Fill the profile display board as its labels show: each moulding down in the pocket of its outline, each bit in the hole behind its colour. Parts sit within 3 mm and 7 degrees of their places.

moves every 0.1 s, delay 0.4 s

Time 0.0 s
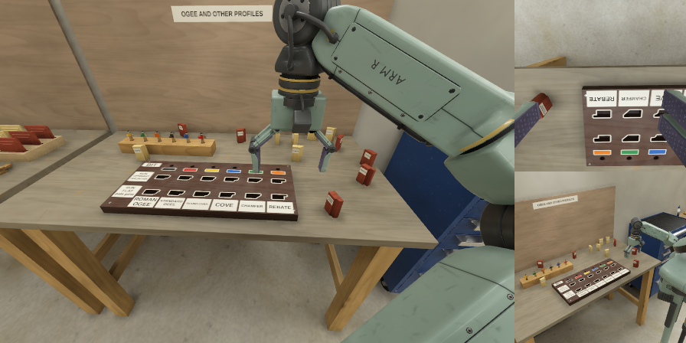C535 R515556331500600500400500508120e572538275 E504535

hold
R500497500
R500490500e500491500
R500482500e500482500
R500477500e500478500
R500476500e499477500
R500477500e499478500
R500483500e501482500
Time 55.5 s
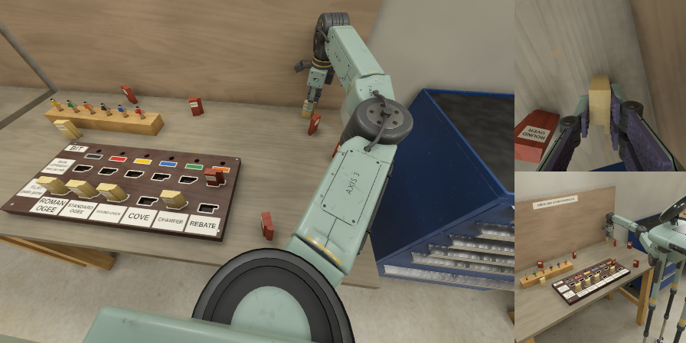C551 R550604411499600504543497590018e553559320 E509552

hold
R501500500
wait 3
R499486499
R498470498
R493457491
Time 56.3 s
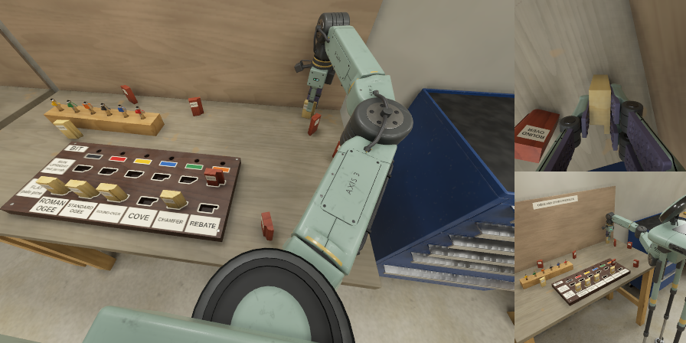C551 R550604411499600504543497590018e553559320 E509552

R487454483500499500500
R477461470499497500500
R468473459498496500500
R462485451498495501500
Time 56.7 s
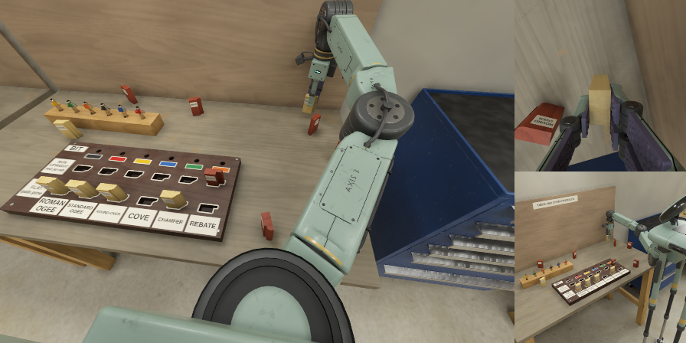C551 R549595410499600505543497590018e551556320 E509552

R460494448498495501500
R460500447498496501500
R459501447498496501500
R458501446498495502500
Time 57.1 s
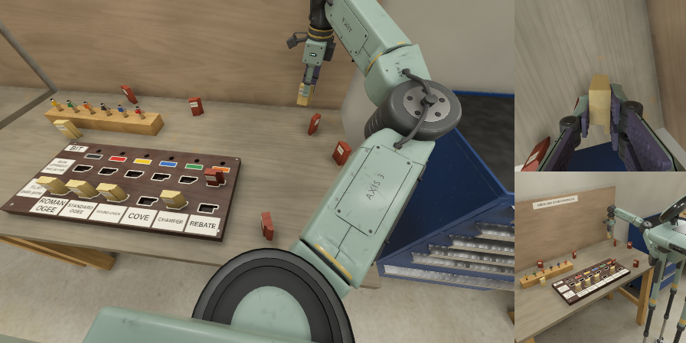C551 R538580396499600505539496592018e558547312 E509552

R459500447498495501500
R459501447498495501500
R458501447497495501500
R458501447497496501500
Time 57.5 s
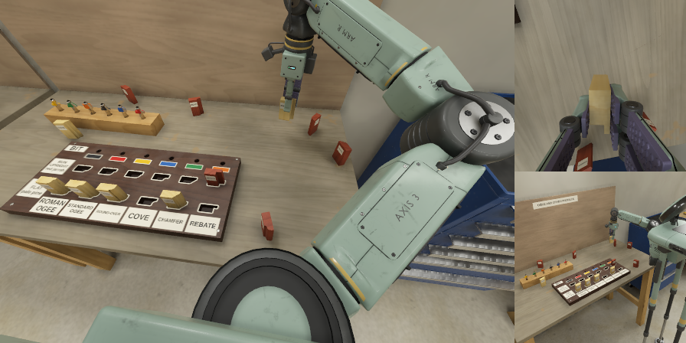C551 R520579373499600504533497594018e568546300 E509552

R458500446498496501500
R458500446498495502500
R458500447498495502500
R458501448498495501500
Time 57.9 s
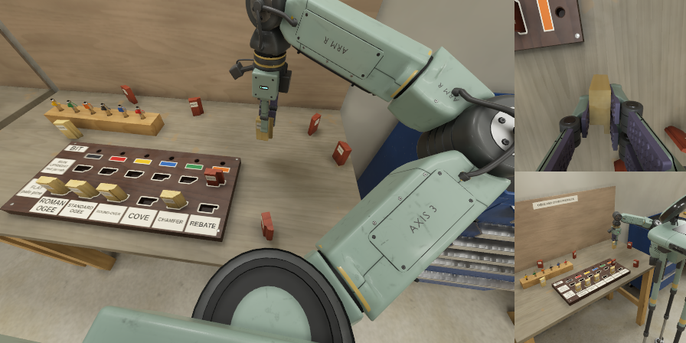C551 R502579351498600502526499597018e571544295 E509552

R459503448499495501500e484490513
R463511452499496501500e482504524
R469520460498498501500e483507525
R479527475e489506517
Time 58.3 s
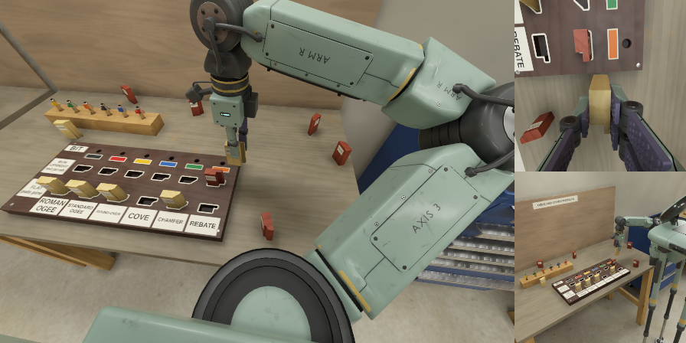C551 R484579328497600500519500598018e568539295 E509552

R490528487499499501500e495515515
R496521495e499522515
R498512499e499518511
R499505500e500509505
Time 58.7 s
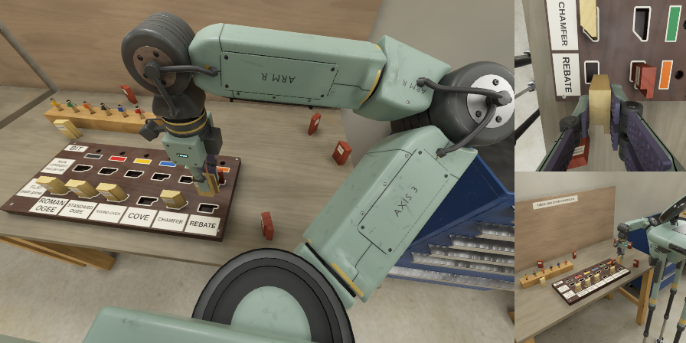C551 R470585309498600499514501599018e561538303 E509552

Re500503502
hold
hold
hold
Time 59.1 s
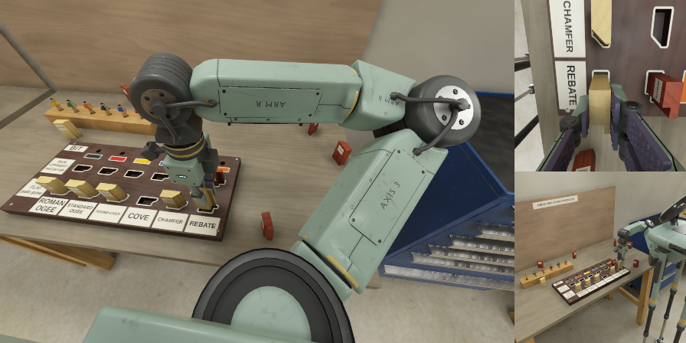C551 R468593307497600499513502599018e559544308 E509552

R500501501
R500503501
R500505500
R500505500
R500505500
R500505500
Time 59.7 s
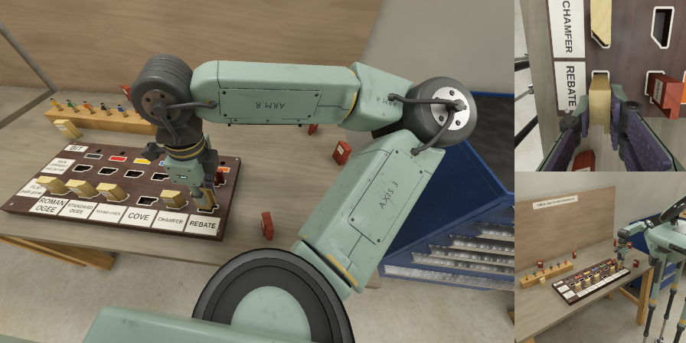C551 R468594307497600499513502599018e559545309 E509552

R500505500
R500504500
R500504500
R500505500
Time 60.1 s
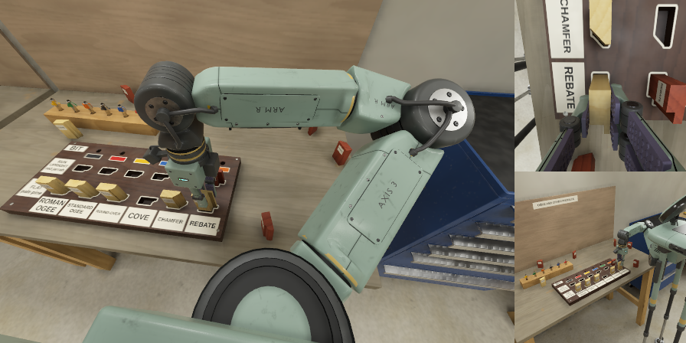C551 R468596307497600499513502599018e559546309 E509552

R500505500
R500505500
R500505500
R500504500
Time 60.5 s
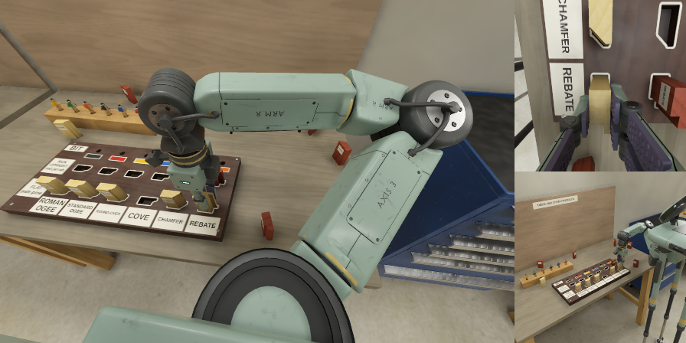C551 R468598307497600499513502599018e560546310 E509552

R500502500
hold
hold
R500501500500500500510
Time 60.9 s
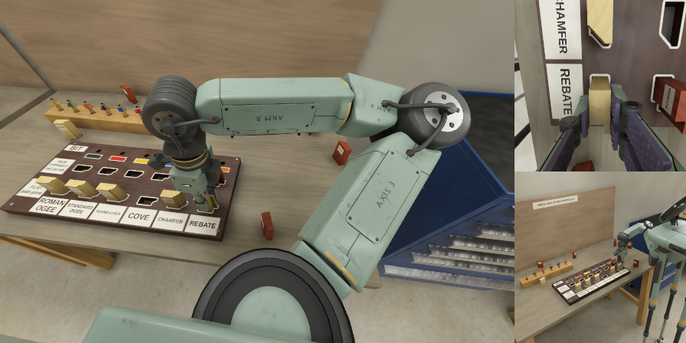C551 R468600307497600499513502599018e560547310 E509552

R500501500500500500509
hold
hold
hold
hold
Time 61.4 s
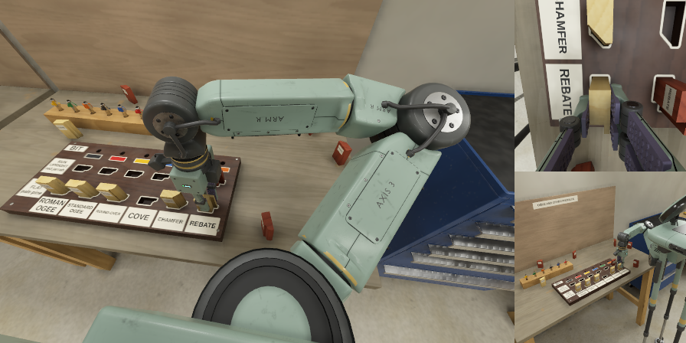C551 R468601307497600499513502599020e560548310 E509552

R500492500500500500506
R500479500
R500470500
R500468501
R507475508500502500500
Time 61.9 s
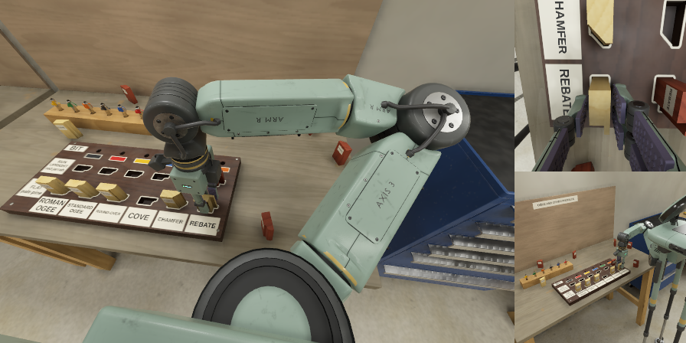C551 R468601307497600499513502599027e560548310 E509552

R518488519500505500500
R530497531499514500500
R539500540499526499500
R544500544499535499500
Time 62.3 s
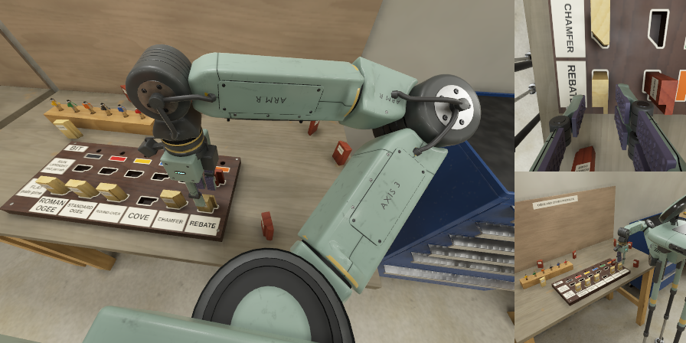C551 R468589307496600499514501599033e559543308 E509552

R545500546499539498500
R546500547500541498500
R546500547500541498500
R545500546500541498500
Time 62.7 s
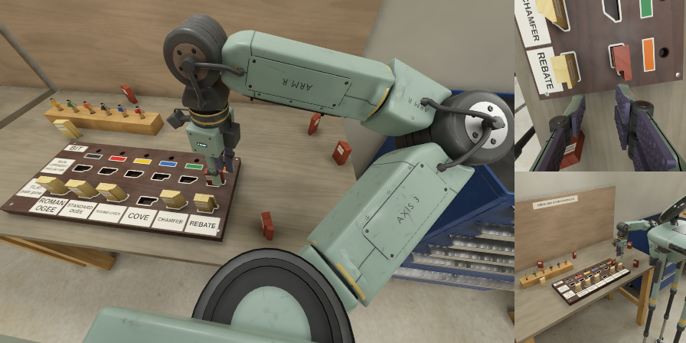C551 R480586320496600499535503594033e568546300 E509552

R546500547501542498500
R545500547501541498500
R547500548501542498500
R545501547501541499500
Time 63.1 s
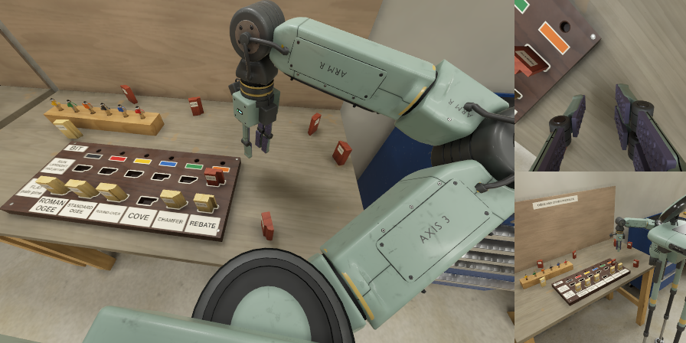C551 R500586340497600498582503557033e574543290 E509552

R546501548501542499500
R545503548501539498500
R545506547501535498500
R538510540501526498500
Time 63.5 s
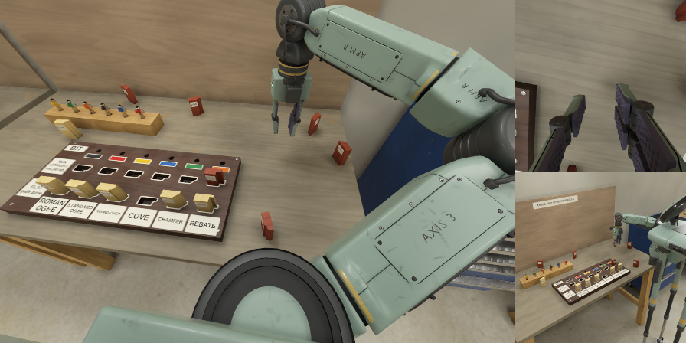C551 R520586360498600499600502499033e573539288 E509552

R527514529502514499500
R516512518502506499500
R506506507
hold
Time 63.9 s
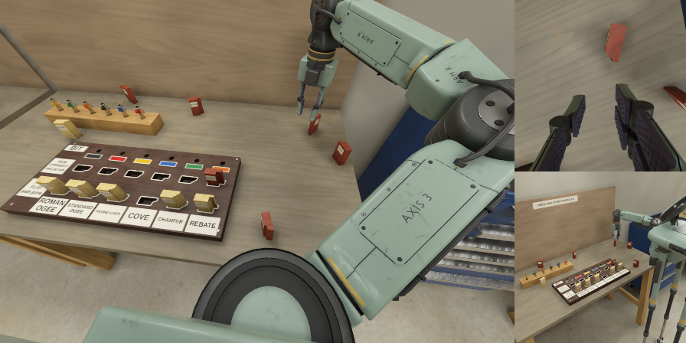C551 R540588380499600499583500444033e568539296 E509552

hold
hold
R501508501500501500500
R502516500
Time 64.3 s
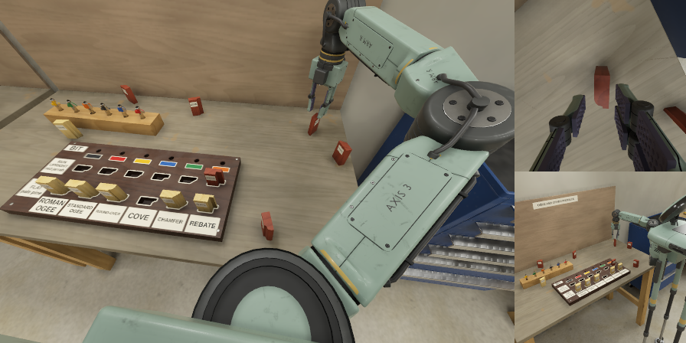C551 R549592388499600500574500433033e566543300 E509552

R502521500500501500500
R501522500
R500517500
R500511500500500500467
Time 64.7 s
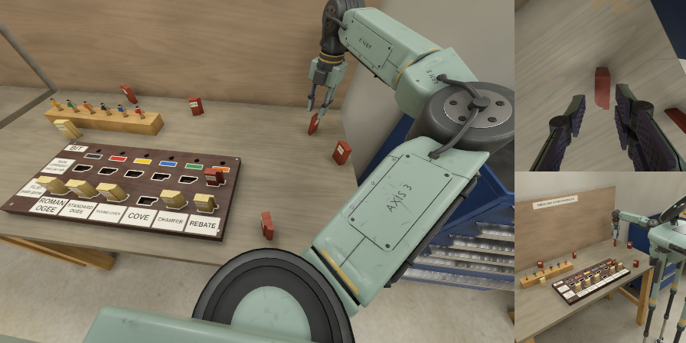C551 R549593389500600500574500433033e566543301 E509552

R499506500
hold
R500501500
hold
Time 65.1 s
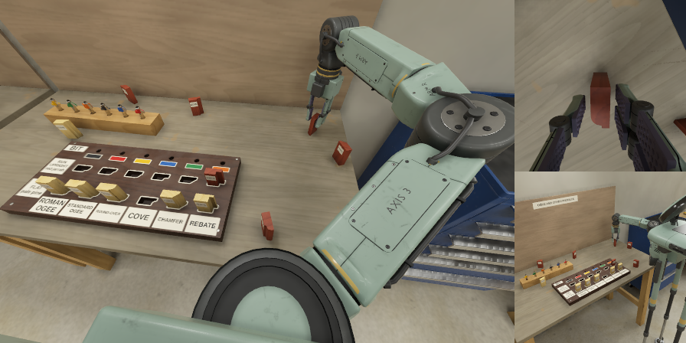C551 R549602388500600500574500432033e568547300 E509552

hold
hold
hold
R500486500
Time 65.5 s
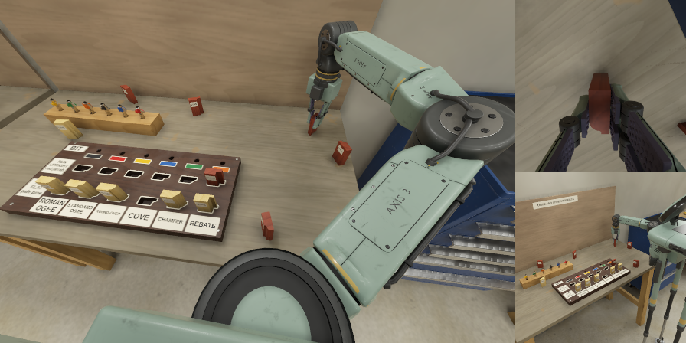C551 R549604388500600500574500432019e568547300 E509552

R498470499500499500500
R489457496500495500500
R479454492500491500500
R465461487499484500500e492484499
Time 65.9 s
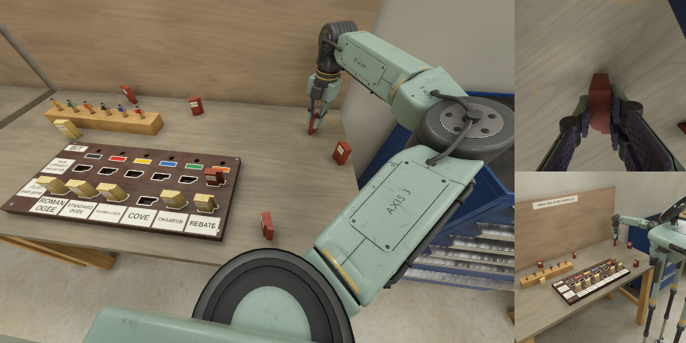C551 R549604388500600500574500432018e568547300 E509552

R453473482499478500500
R445486479499474500500
R440494476499472500500
R438499476499471500500
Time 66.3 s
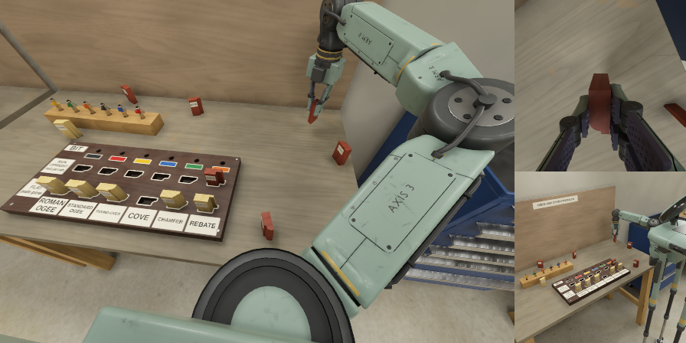C551 R544587387500600500578501438018e565540299 E509552

R437501476499470501500
R438501476499470501500
R440501477499471501500
R438500476499470501500
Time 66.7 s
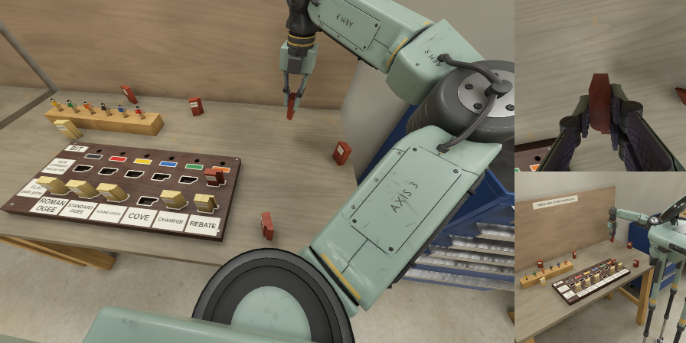C551 R522580378501600500595499470018e563536300 E509552

R439500476499471501500
R437501475500471501500
R439501476500471501500
R440500477499471501500
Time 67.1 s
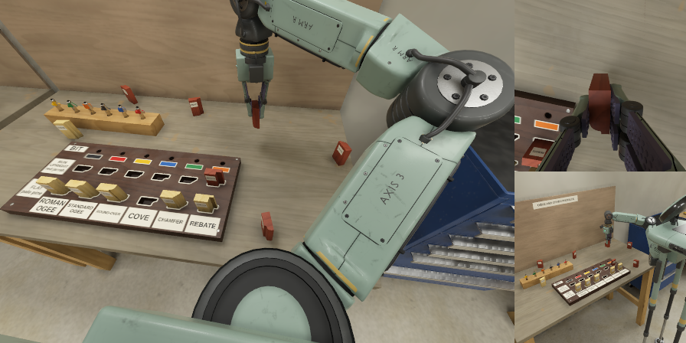C551 R494580368501600499599500516018e557536306 E509552

R439500477499471501500
R438501476500471502500
R440501477500472502500
R439503476500471501500
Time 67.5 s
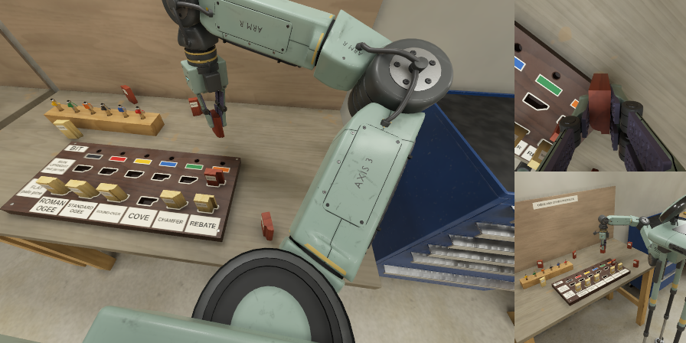C551 R467580357501600499582500557018e545536315 E509552

R439507476500472501500
R441513477500477501500
R447518480500483501500
R463524486500490501500
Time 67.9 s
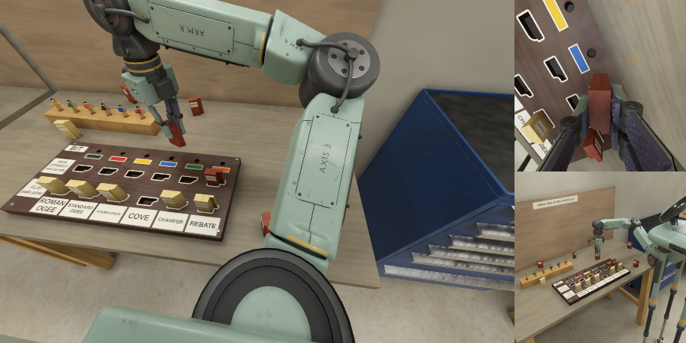C551 R440580347500600498550502586018e526537325 E509552

R480525493
R493519498500500501500
R499511500
R500505500
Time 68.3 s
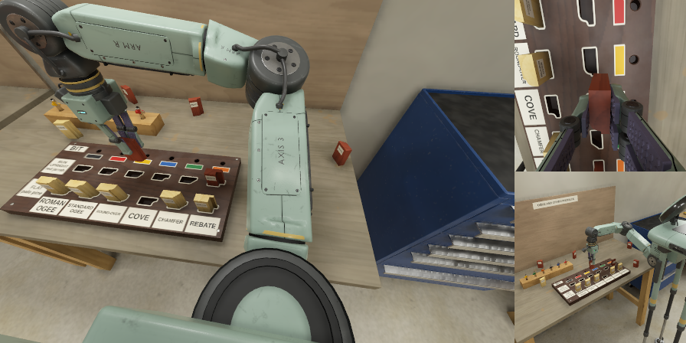C551 R415585337500600498517502599018e504540330 E509552

hold
hold
hold
R501502501
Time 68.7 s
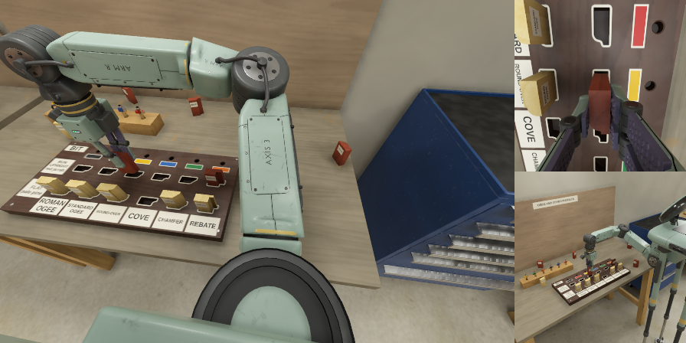C551 R409594335500600498513502599018e499544332 E509552

R501504501
R501505500
R500505500
R500505500
R500505500
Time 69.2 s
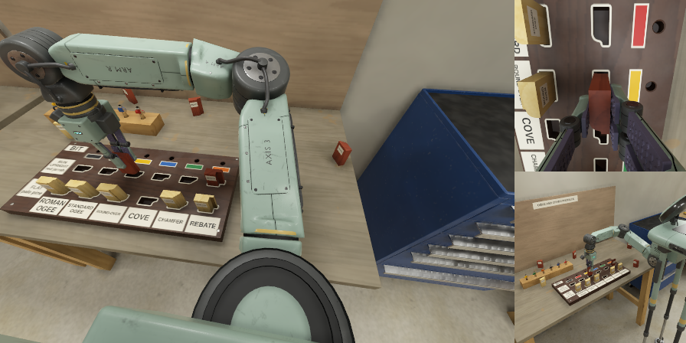C551 R410594335500600498514502599018e500544332 E509552

R500505500
R500505500
R500504500
R500504500
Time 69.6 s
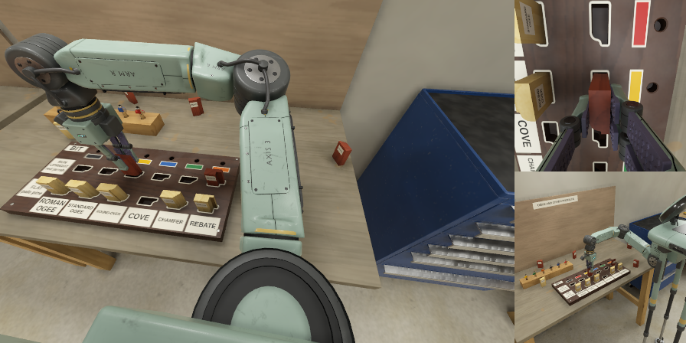C551 R410597335500600498514502599018e500545332 E509552

R500505500
R500505500
R500504500
R500504500
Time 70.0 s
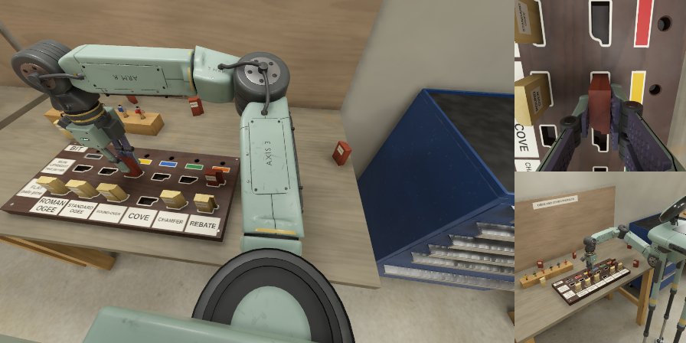C551 R410599335500600498514502599018e500546333 E509552

hold
R500501500
hold
hold
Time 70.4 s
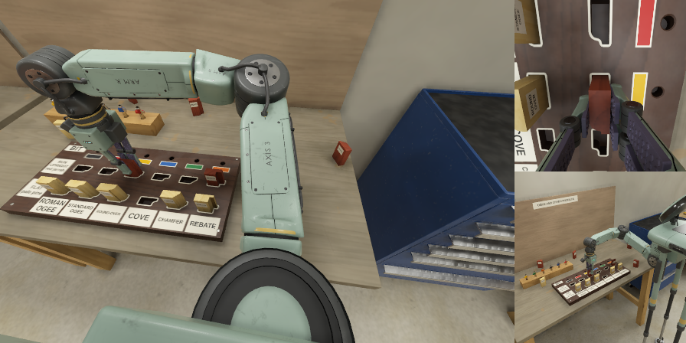C551 R410601335500600498514502599018e500547333 E509552

R500501500500500500510
R500501500500500500509
hold
hold
R500492500500500500506
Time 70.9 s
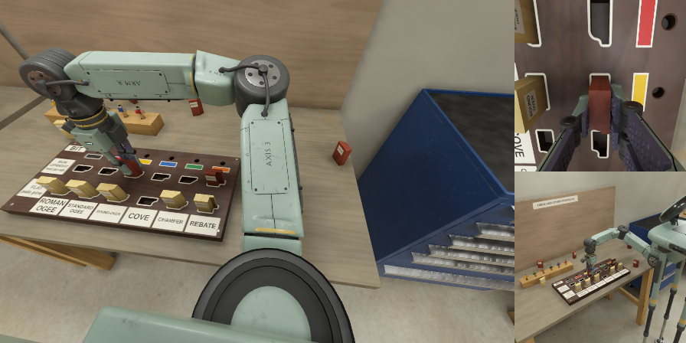C551 R410601335499600498514502599018e500547333 E509552

R500480500
R501470500
R502467500e499490496
R512475501e509493497
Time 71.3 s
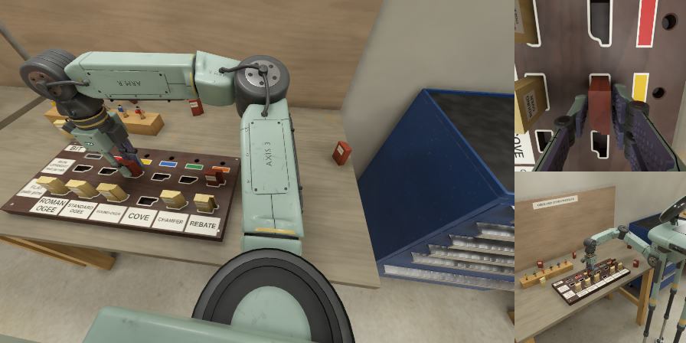C551 R410601335500600498514502599027e500547333 E509552

R528487504500502500500
R545495506500506500500
R557499507500509500500
R563500508500512499500
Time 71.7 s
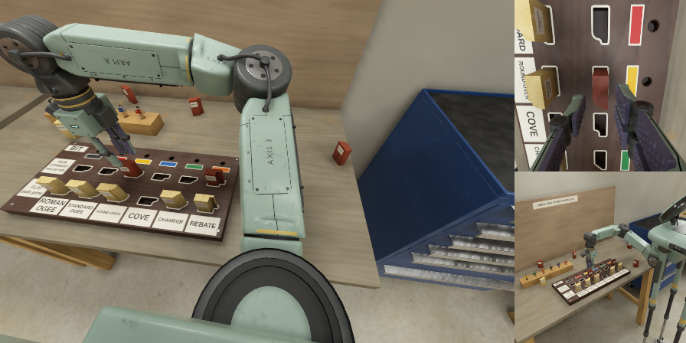C551 R411589335499600498514502599033e500543332 E509552

R563501508499515499500
R565501508499517499500
R565501509500517499500
R564500508500516499500
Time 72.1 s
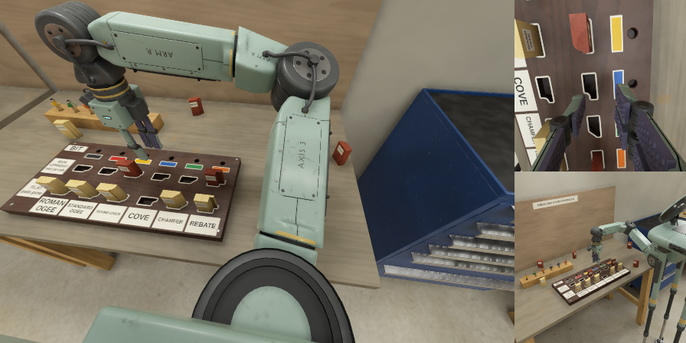C551 R431586338499600499524501597033e518541329 E509552

R563500508499516499500
R564500508499517499500
R563501508500516499500
R563501508500516499500e536509465
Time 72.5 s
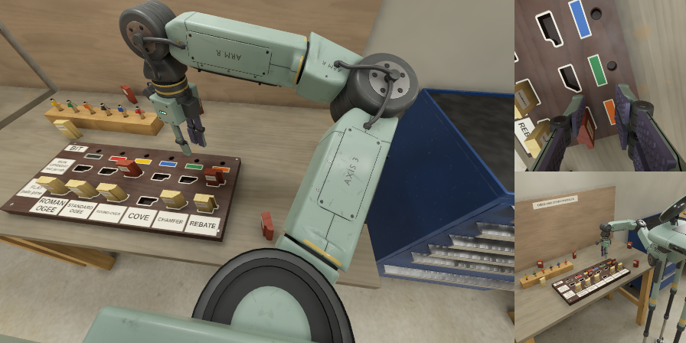C551 R460587341499600499547501588033e543542320 E509552

R565500509500517499500e533510464
R563500509500516499500
R564500509500516499500
R564500508500516499500e520502464
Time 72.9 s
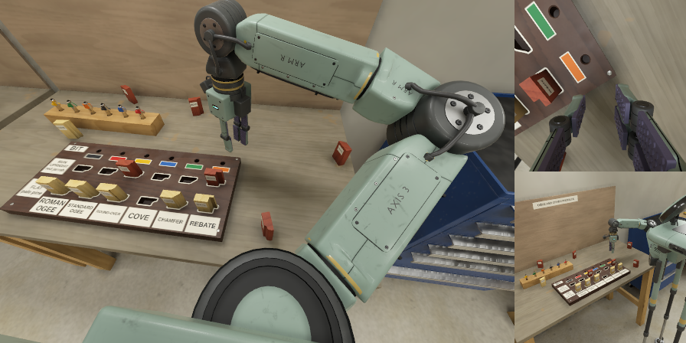C551 R488587344499600499567501574033e563544304 E509552

R564500508500516499500e514490462
R563501508500516499500e510489466
R563502508500516499500e509499474
R562504509501514499500
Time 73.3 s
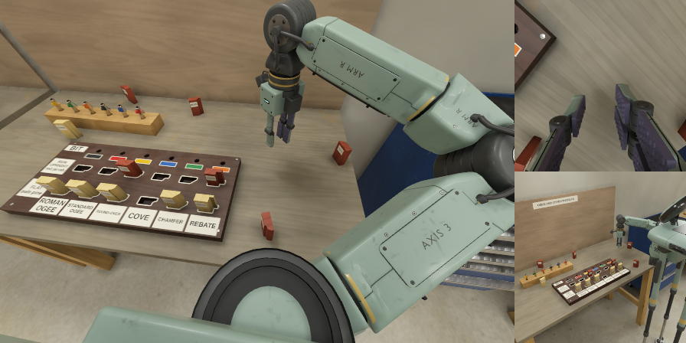C551 R516587348499600499583501555033e577549288 E509552

R562506509501512499500
R553509507500508499500
R539514505500504499500
R521513503
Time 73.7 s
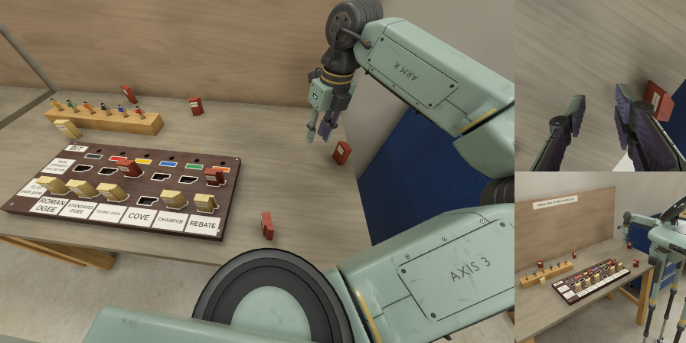C551 R544587351499600499594501534033e582547274 E509552

R508506502
hold
hold
hold
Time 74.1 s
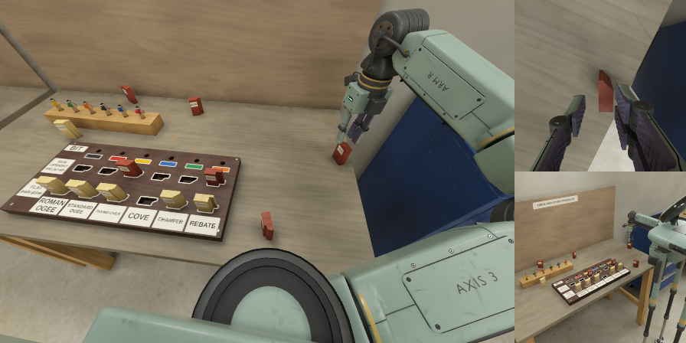C551 R564592353499600499597501524033e585550268 E509552

R499508498
R499516496
R500520497
R500520499
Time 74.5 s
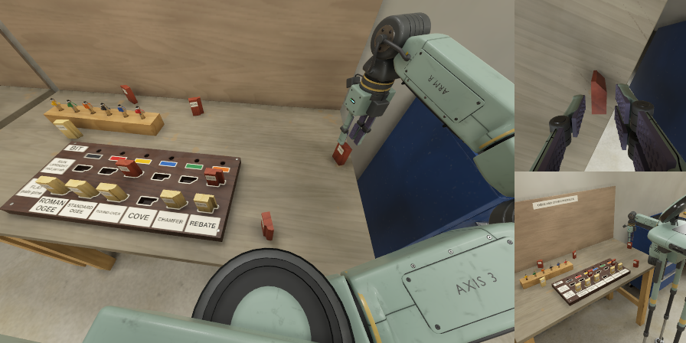C551 R565593354500600500597500524033e585551268 E509552

R500517500
R500511500500500500467
R500505500
R500503500
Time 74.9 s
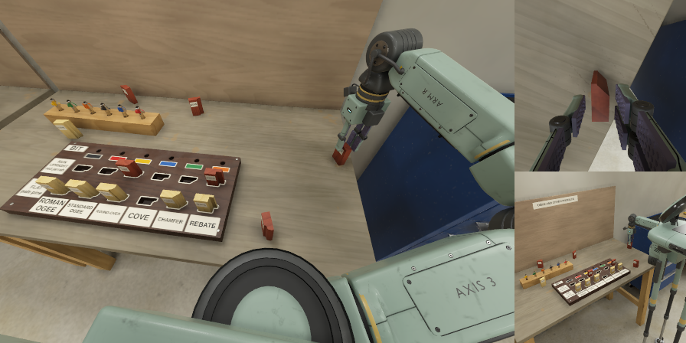C551 R565599353500600500597500524033e586554267 E509552

hold
hold
hold
hold
